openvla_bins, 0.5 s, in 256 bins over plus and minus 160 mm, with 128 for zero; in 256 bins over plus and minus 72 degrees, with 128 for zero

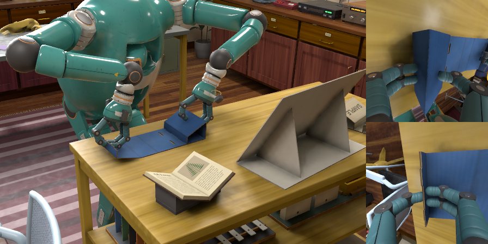R -229 76 1414, -33 92 20, 76 13 63, 2, tips 0 -13 130, 12 6 129, -12 6 128. L 23 5 1567, -43 90 9, -71 -28 -64, 35, tips 0 28 127, 12 -24 130, -12 -24 130. Base. Camera 687, 1 -91 -41

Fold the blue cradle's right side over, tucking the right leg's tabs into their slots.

132 122 131 168 154 76 92 128 110 130 128 148 132 128 149 133 128 128 128 128 128 128 39 128 128 128 128 128 128 128 128 128 128 128 128
